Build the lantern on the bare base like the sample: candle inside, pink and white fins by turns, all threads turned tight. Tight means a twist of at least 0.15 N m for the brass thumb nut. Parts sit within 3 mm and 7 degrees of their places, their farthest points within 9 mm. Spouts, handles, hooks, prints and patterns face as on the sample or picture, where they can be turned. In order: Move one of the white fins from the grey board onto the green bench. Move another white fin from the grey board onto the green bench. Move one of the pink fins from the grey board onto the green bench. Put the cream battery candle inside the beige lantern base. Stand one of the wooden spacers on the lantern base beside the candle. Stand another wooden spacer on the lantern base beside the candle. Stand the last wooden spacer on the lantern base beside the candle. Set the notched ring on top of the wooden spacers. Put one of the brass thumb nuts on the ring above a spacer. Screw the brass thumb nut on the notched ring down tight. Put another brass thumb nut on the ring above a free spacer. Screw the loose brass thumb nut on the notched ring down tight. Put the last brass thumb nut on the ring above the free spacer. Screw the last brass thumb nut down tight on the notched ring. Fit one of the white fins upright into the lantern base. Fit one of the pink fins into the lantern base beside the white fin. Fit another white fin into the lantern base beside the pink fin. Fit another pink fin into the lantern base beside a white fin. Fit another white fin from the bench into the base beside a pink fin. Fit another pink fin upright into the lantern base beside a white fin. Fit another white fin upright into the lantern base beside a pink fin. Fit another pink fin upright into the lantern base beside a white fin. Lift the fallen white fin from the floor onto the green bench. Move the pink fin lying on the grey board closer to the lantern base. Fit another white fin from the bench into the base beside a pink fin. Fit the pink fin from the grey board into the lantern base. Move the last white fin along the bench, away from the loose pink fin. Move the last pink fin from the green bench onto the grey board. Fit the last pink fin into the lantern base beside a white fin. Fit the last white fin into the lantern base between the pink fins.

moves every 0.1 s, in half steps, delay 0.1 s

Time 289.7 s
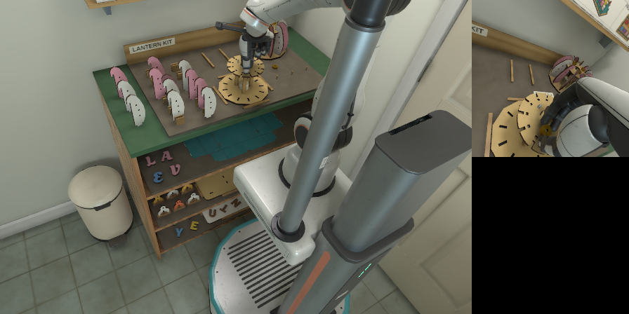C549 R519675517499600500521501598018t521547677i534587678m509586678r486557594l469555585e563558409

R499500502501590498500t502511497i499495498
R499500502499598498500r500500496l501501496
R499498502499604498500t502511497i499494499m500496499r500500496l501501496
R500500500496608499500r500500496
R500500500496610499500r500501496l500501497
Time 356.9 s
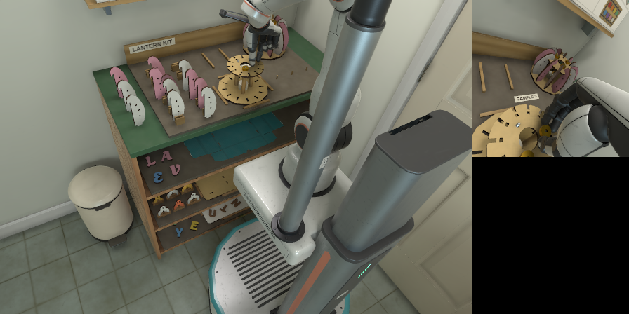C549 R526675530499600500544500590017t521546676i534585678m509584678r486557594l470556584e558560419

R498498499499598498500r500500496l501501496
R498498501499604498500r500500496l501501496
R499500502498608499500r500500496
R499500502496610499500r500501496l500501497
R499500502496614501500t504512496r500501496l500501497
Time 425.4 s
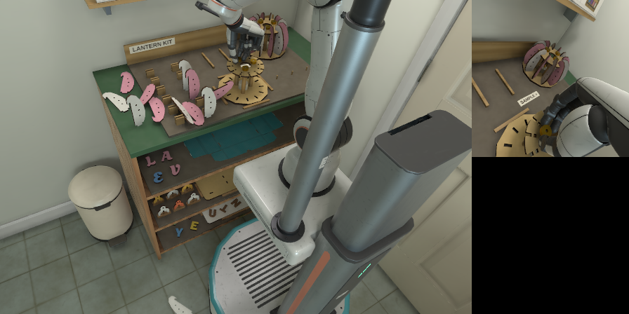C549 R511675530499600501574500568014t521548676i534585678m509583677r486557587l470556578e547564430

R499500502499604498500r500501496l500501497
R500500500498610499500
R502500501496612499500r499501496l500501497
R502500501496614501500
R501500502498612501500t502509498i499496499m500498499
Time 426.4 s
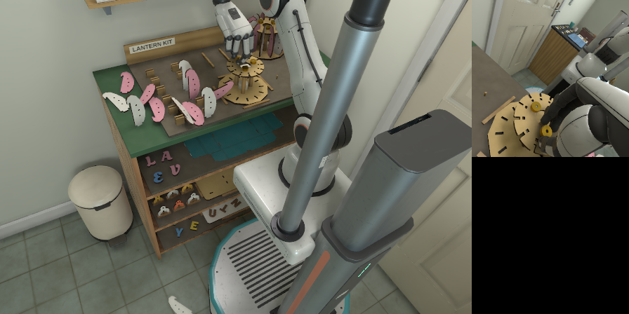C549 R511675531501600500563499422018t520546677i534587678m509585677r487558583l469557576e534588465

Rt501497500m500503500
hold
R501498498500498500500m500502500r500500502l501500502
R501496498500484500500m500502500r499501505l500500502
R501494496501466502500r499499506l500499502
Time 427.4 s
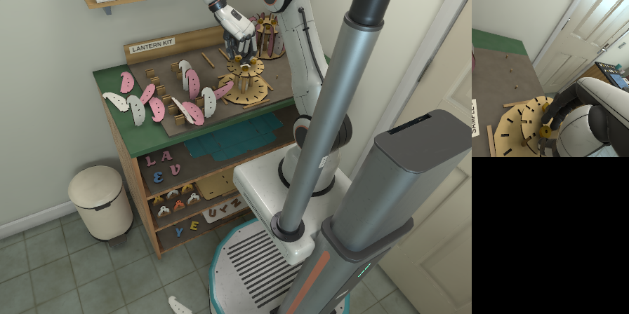C549 R511674531499600500599501488025t521543677i534590678m509589677r486557592l470556580e535576450

R503496497502392501500l500500502
R501496498502396501500l500500502
R501498498502396501500l501500502
R503498497502398501500l501500502
R505498497502402501500l501499502
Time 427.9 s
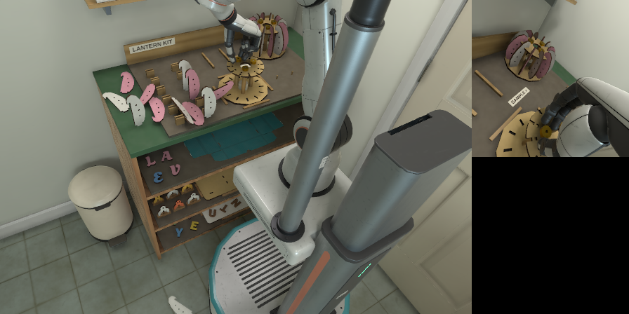C549 R511674531500600499564501577025t521543677i534590678m509589677r486557594l470556583e549563429

R505496497504410501500
R502496499503420503500
R502496499501428502500
R502496499501444502500
R504498501501458502500t501505500i500495500m500497501
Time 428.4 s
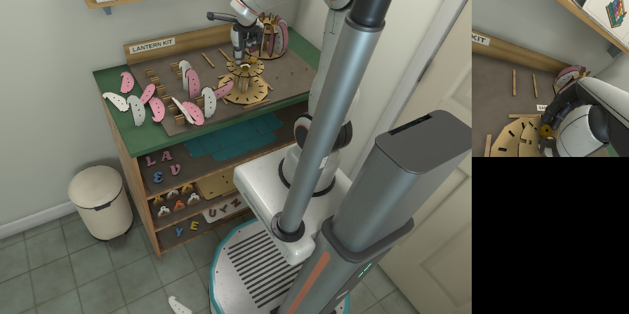C549 R511674530501600499498501600025t521543677i534590678m509589677r486556594l470555585e559559418

R504502501501472502500t501506500i500494500m500496501
R502502501501486502500i499494500m500495500
R502500501501502502500t500505500i499498500m500494500
R502500499499516502500t500502499i499498499m500499499
R502500499500530500500t500506498i499496499m500498499r500501499l500500499
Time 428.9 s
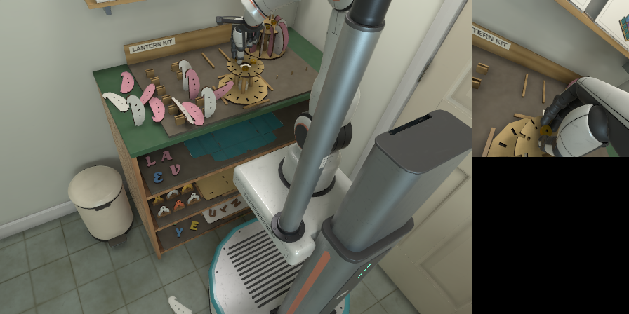C549 R511675530500600500490500599016t521548677i534585679m509585679r486556594l470555585e560559417

R502500499500542500500t501510497i499493498m500496498r500500496l500500496
R500500500500560500500t501512497i499492498m500495498l501500496
R500500500501572498500r500500496l501501496
R500498500501582498500r500500496l501501496
R502498501499592498500r500500496
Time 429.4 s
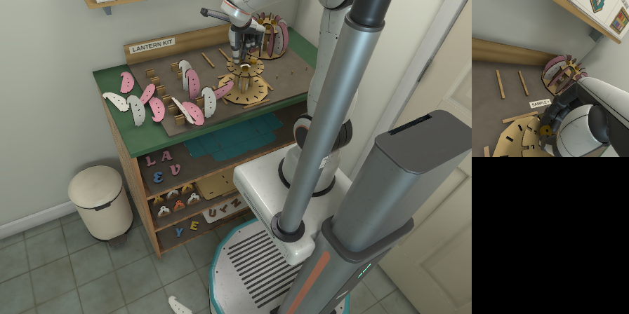C549 R511674530499600501546500589014t521549677i534584679m509584678r486557589l470556579e553561423

R502500501498598499500r500501496l501501497
R500500500498600499500r500501496l500501497
R500500500496604499500
R500500500496608499500r500501496l500501497
R500500500496614499500
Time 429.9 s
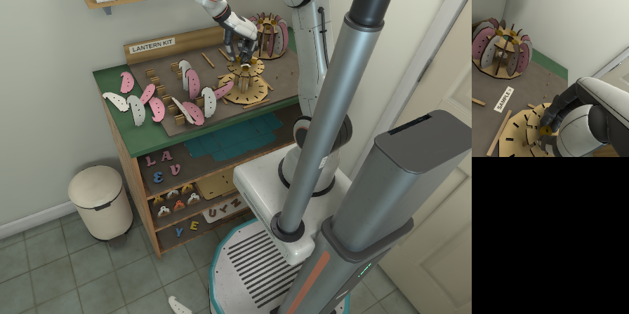C549 R511674531500600502599500513014t521549677i534584678m509584678r486557583l470558575e537571444

R500500500496614501500
R502502501498612501500t502508498i499496499m500497499l500501499
R502500501498600501500t500502500i500499500m500499500r500500501l500500501
R502500499497582503500t500499500i500501500m500501500
R502500499497546503500t500499500i500501500m500502500
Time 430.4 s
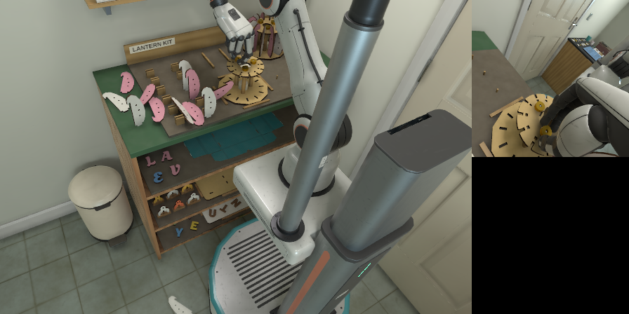C549 R511675531501600501568500427016t520547677i534584679m509584678r487558582l469558574e533586463

Rt500499500i500502500m500502500
Rt501499500i500503500m500503500
Rt501496500i500506500m500504500r500499502l500499502
Rt501496499i499504499r500499506l500500504
Rt501498499l500500505
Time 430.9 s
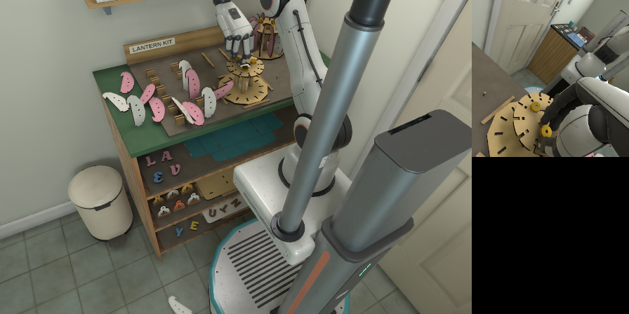C549 R511675531500600500563500423025t521543677i534590678m509589678r487557585l469558576e534588465

Rr500498504l500500504
R501496498499486502500r499500503
R501494498501470502500r499500503l500500502
R501492496502450501500r500500503l500500502
R503496497501432498500r500500503
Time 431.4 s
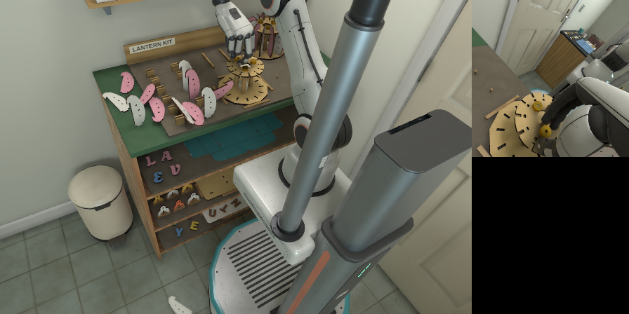C549 R511674531499600500578501438026t521543676i533590678m509589678r486556591l469558581e533584461

R501498496501414498500r500501502l500499502
R502498499502400501500r500501502l501499501
R503496497502394501500l501499501
R503496497502392499500l501499501
R501496498502394499500
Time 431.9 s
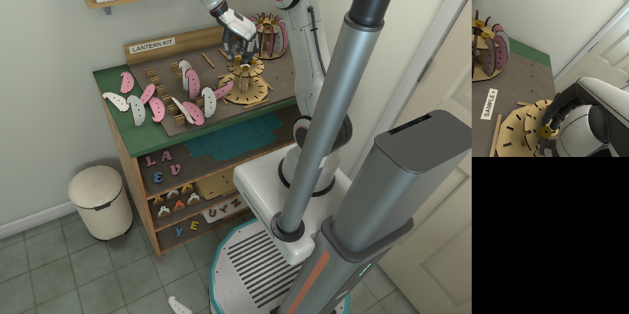C549 R511674531500600500597501524026t521543676i533590678m509589678r486557594l470556583e539570442

R502496499502394501500l500499501
R503496497502396501500
R503498497502400501500
R503498497503408503500
R502498499503420503500
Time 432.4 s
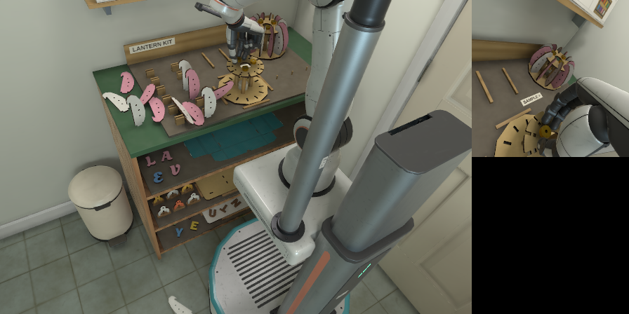C549 R511674530500600499537501593026t521543676i533590678m509589678r486557594l469555584e554561423

R502496499501430502500
R502496499501442502500
R504496501501456502500t500501500i500499500m500498500
R504500501501470502500t500504500i500496500m500495500
R504502501501480502500m500495500
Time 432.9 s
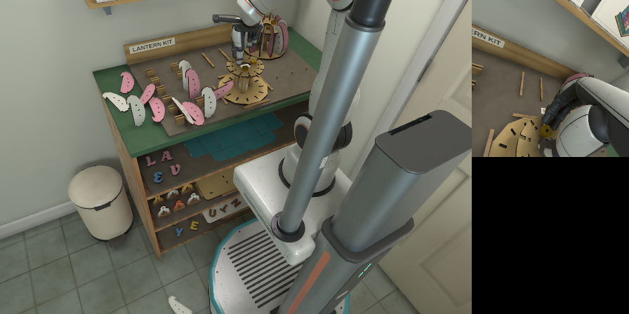C549 R511674530500600499488501599023t521544676i533589678m509588678r486557594l469555584e560559417

R502502501501494502500t500504500i500496500m500495500
R502500499499510502500t500504500i500496500m500500499
R501500498500524500500t500499500i500496500
R501500498500536500500t500501500i500499500m500497499
R501500498500552500500t501505499i499498499m500495499r500501498l501500498
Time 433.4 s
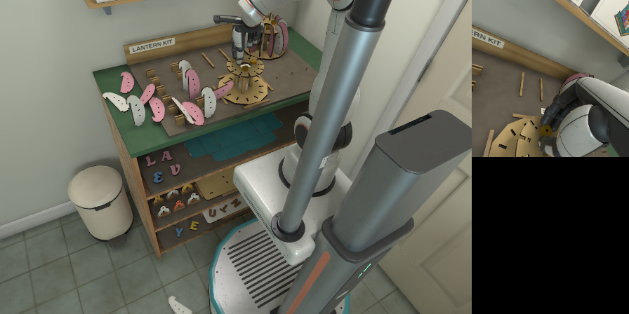C549 R511675530499600500500500600018t521546677i534585678m509586678r486557594l469555584e559559418

R502498499500566500500t501510497i499496498m500493498r500500496l501501496
R500500500501576498500t501510497r500500496
R500498500499588498500t500510497i499494498m499493498r500500496l501501496
R500498500499594498500r500500496l501501497
R500498500499600498500r500500496l501501497
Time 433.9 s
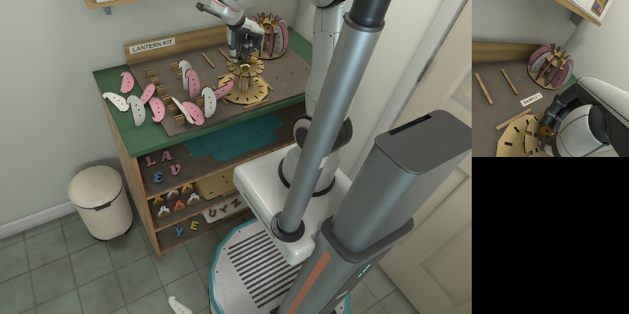C549 R511674530499600501568500573014t522548676i534584678m508583678r486557588l470557579e549563428

R500500500498602499500m500495498r499501496l500501497
R500500500496606499500i499496499r499501496l500501497
R500498500496612499500
R500500500496614501500r500501496l500501497
R502500501498612501500
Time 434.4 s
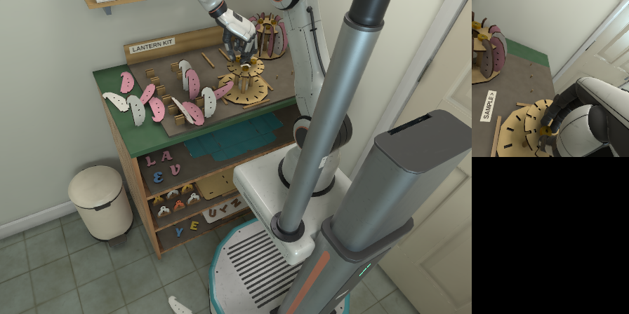C549 R511674531500600501598500481014t521548676i534584678m509582678r486558583l469558575e534577451

R502500501498606501500t500505499i500498499m500498499r500500499l500500499
R502500501497594503500t501500500i500501500m500501500r500499502l500499502
R502498499497562503500t500499500
R502498499497526503500t500498500i500502500m500502500
Rt500498500i500503500m500502500
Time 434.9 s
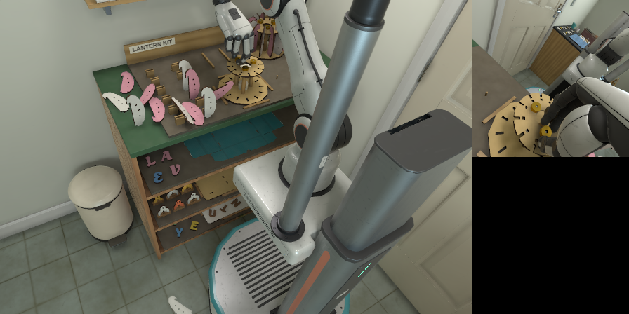C549 R511675531501600500564500423018t521546677i534586678m509584678r486557583l469558575e534587464

R501500498499500502500t500498500i500504500m500503500
Ri500502500
R501498498i500501500m500504500r500499503l501500502
R501496498500490500500l501498504
R501494498500474500500r500501506l501498505
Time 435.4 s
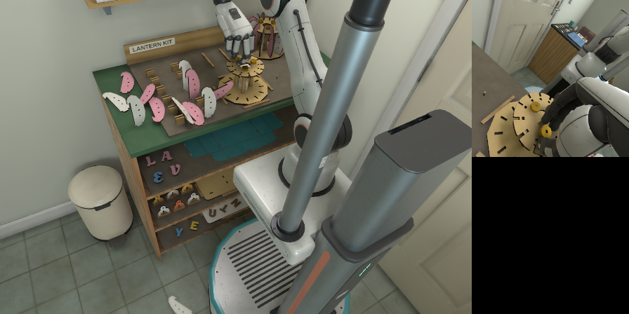C549 R511675531500600500565500424024t521544677i534589678m509589678r486556586l469557577e534587464

R501494498500454500500i500501500r500501505l501498504
R502496499500436500500r500501505l501498504
R503496497502418501500l500500503
R503496497502402501500r500500503l500500502
R501496496502394501500l500501502
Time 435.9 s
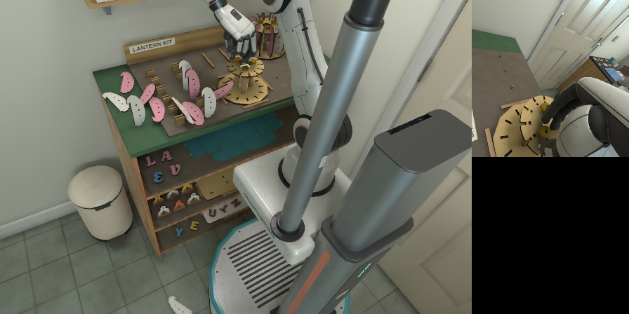C549 R511674531499600500598501480025t521544677i534590678m509590678r486557592l470555583e534577452

R501498498502390499500
R502498499502394499500
R503496497502396501500
R503496497502398501500
R503496497504398501500
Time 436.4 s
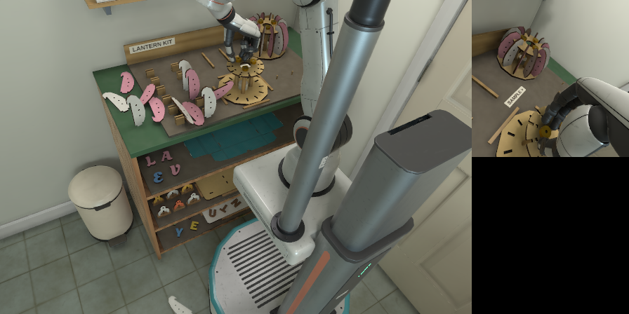C549 R511674531500600499570501571025t521544677i534590678m509590678r486557593l470556585e547563430

R503498497504404501500
R503498497501416502500
R504498499501424502500
R504496501503438503500
R504496501503454503500t500502500i500499500m500498500
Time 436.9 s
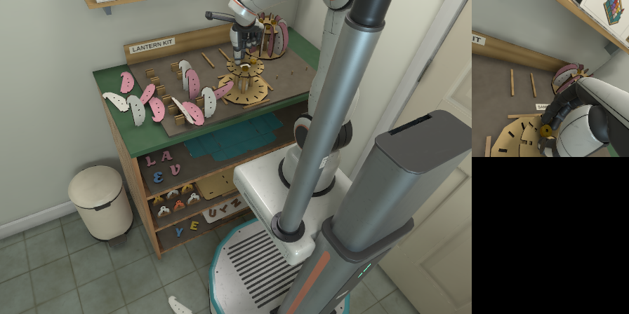C549 R511674530501600499501501600025t521544677i534590678m509590678r486557593l470556585e559559418

R502498501501468502500t500505500i500496500m500494500
R504500501501480502500
R502502501499496502500t500505500i500496500m500494500
R502502499499510502500t500499500i500496500m500501499
R501500498500524500500t500499500i500496500
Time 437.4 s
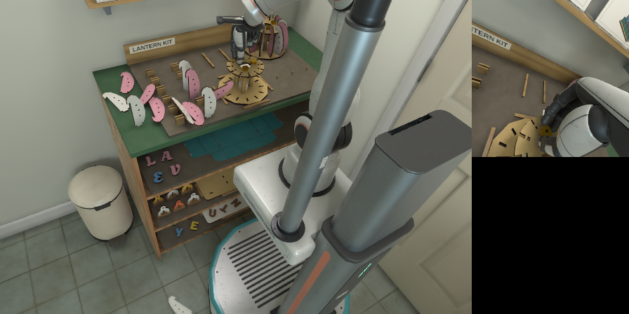C549 R511674530500600500487500599017t521547677i534585678m509585679r486557593l470556585e560559417

R501500498500536500500t500503499i499500500m500497499
R501500498500552500500t501507498i499498499m500494499r500500499l500500499
R502500499500568500500t501511497i499497498m500492498r500500496l501500496
R502500501501576498500t501512497i499494498
R500498500499586498500r500500496l501501496
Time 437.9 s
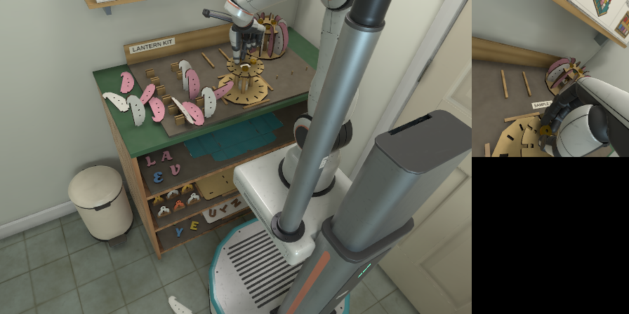C549 R511675530499600500539500592014t522548676i534585678m509583678r486557590l470556581e554560422

R500498500499594498500i499495499r500500496l501501496
R500500500499600498500r499500496
R500500500498602499500r499501496l500501497
R500500500496606499500r500501496l500501497
R502498501496610499500
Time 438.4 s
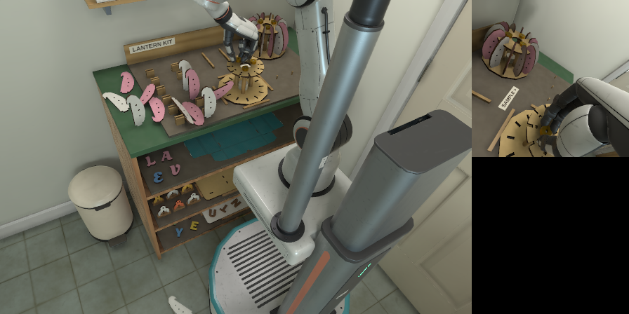C549 R511674531499600501597500523014t521549677i534584678m509583678r486558585l470558576e539570441

R502500501496614501500m500494498r500501496l500501497
R502500499498616501500
R502500499498606501500t500505499i500498499m500497499r500500499l500500499
R502500501498592501500t500500499i500501500m500501500r500499502l500499502
R502500499497562503500t500499500
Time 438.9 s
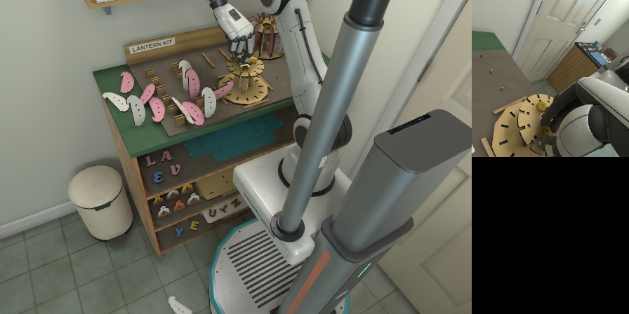C549 R511674531501600501572500431015t521547677i534584678m509584678r486558582l469558574e533585462

R501498498497528503500t500499500i500502500m500502500
R501498498t501498500i500503500m500502500
Rt501498500i500504500m500504500
Rt500497500i500504500
Rt500498500i500502500m500503500r500500503l501500502
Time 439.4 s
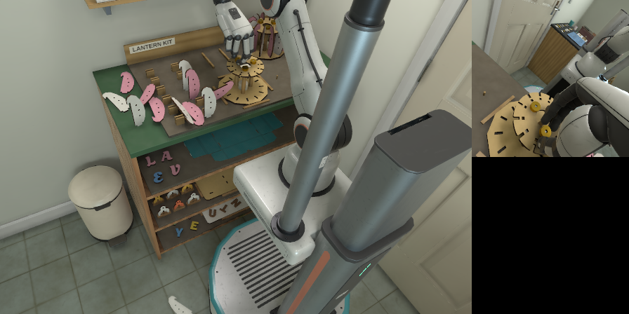C549 R511675531500600500563500423023t521544677i534589678m509588678r486557583l469558576e534587464

R502498499500490500500r500500506l501499505
R502496499500474500500l501498506
R501494496500454500500r500500506l500498506
R501496496500436500500r500500503l500499503
R501498496502418501500r500500503l500500503
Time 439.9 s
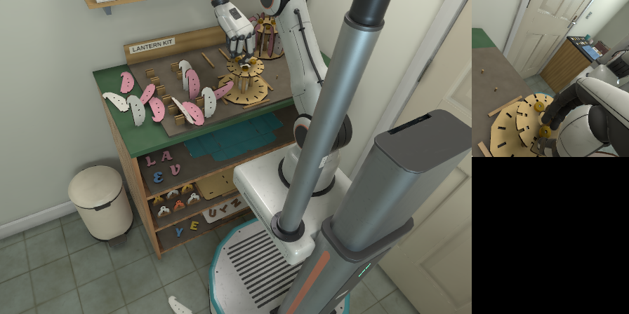C549 R511674531499600500585500447025t521543677i534590678m509589678r486557591l469555583e533583459

R502498499502402499500r499500502
R503496497502392499500
R503496497502392499500
R502496499502394501500r500500501
R502496499502394501500
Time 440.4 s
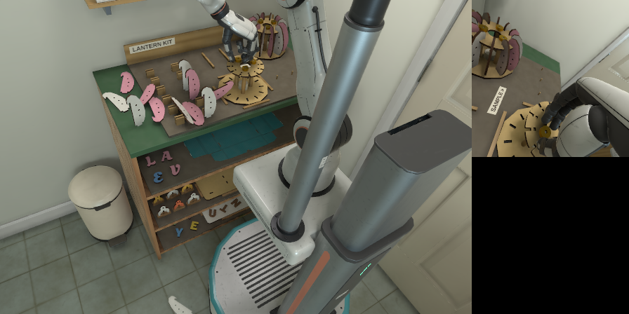C549 R511674531500600499592501539025t521543677i534590678m509589678r486557593l469556585e541568438

R503496497502396501500
R503498497502400501500
R503498497504408501500
R502496499503418503500
R502496499501426502500
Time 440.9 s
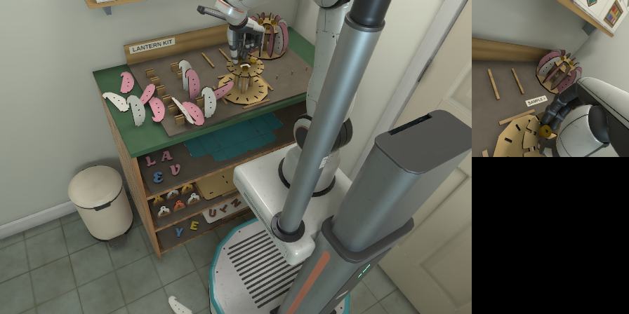C549 R511674530501600499526501596025t521543677i534590678m509589678r486557594l469556585e556560421

R504496499501440502500
R504498499501452502500t500501500m500498499
R502498501501466502500t500505500i500496500m500494499
R502500501501478502500
R502502501501492502500t500505500i500495500m499500500
